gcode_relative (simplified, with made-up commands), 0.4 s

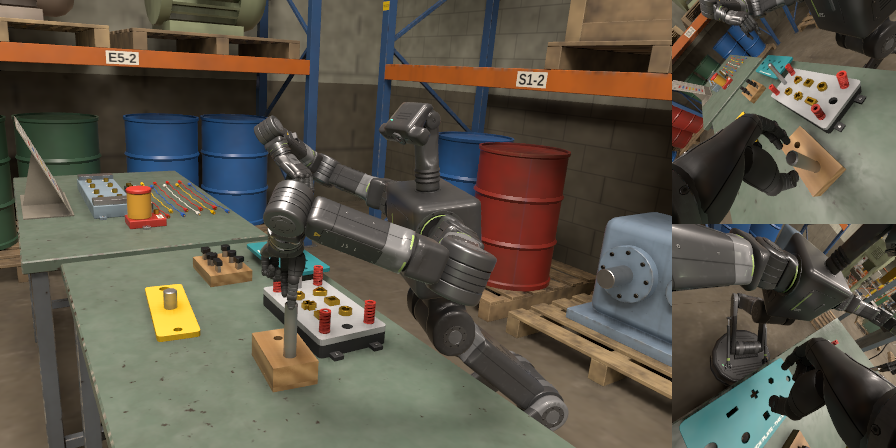R 345 -265 206, 0 0 -100, -74 67 0, 27, tips 15 17 124, 16 76 126, 6 43 74, -10 40 66, -21 39 60. L 430 384 175, 0 0 -100, 2 100 1, 41, tips 15 -19 124, 24 -75 126, 6 -75 125, -10 -41 66, -22 -39 59. Base. Camera 531 1344 589, -18 -95 -27, -98 17 5

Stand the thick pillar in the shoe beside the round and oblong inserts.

T2 G91 G1 X-0.8 Y0.6 Z-13.2 A-0.3 B-0.3 C0.0 S28.4
T2 M100 (thumb) -0.1 -8.5 0.3
T2 M100 (index) 0.0 9.0 0.1
T2 M100 (middle) 0.5 8.5 0.1
